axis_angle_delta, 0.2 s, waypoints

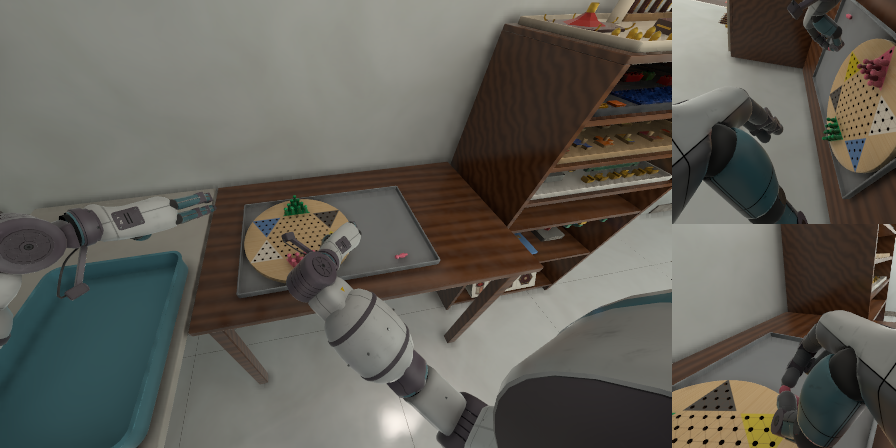R 630 -258 109, 66 -17 -73, 5 -96 27, 0, tips 24 45 133, 27 71 135, 9 56 79. L 730 112 267, 72 -24 -66, 12 97 -22, 119, tips 21 14 152, 30 -130 154, 6 -130 154. Base. Camera 187 -36 685, 62 -30 -72, -44 -90 0

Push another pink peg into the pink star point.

right position: -0.8 6.5 -0.3; rotation: 0.46 -0.79 0.42 17.9; thumb: 0.2 1.0 -0.4; index: 0.2 -1.0 -0.5; middle: 0.0 0.0 0.0
left position: 0.0 0.0 -0.1; thumb: 0.0 0.0 0.0; index: 0.0 0.0 0.0; middle: 0.0 0.0 0.0
base: 0.0 0.0 0.0
